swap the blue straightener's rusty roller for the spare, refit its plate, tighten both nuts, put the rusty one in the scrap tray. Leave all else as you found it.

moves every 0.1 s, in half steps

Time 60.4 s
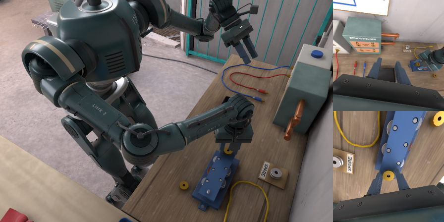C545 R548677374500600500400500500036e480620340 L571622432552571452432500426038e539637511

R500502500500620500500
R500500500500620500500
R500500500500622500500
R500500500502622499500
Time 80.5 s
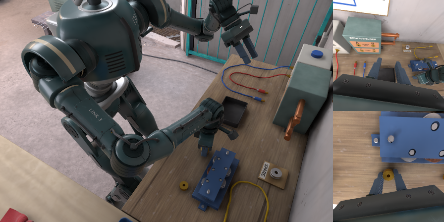C545 R530690384500600500474500403028e475623335 L571622431552571452432500426038e539637511

hold
hold
R501502497500500500536
hold
hold
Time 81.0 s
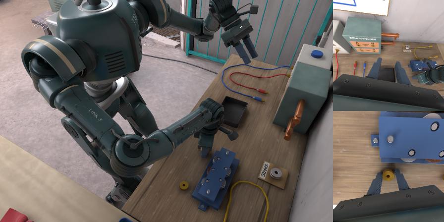C545 R530691384500600500474500403036e475624335 L571622432552571452432500426038e539637511

R500500500
hold
hold
hold
hold
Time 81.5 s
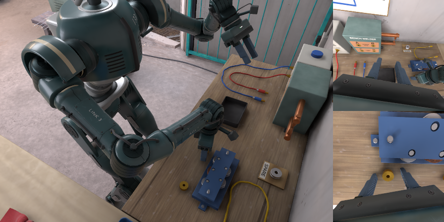C545 R530691384500600500474500403064e475624335 L571622431552571452432500426038e539637511

R500486500500502500500
R500462500502504499500
R501448502505528497500
R501450504511568498500
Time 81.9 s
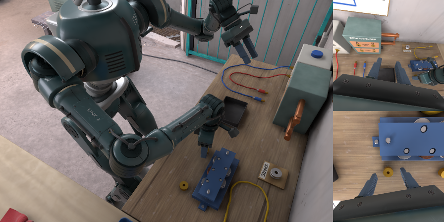C545 R530684384501600502467502406064e474621333 L571622431552571452432500426038e539637511

R501458504516596499500e485498481
R502462503519606499500
R504462502520608501500
R503466498522608504500
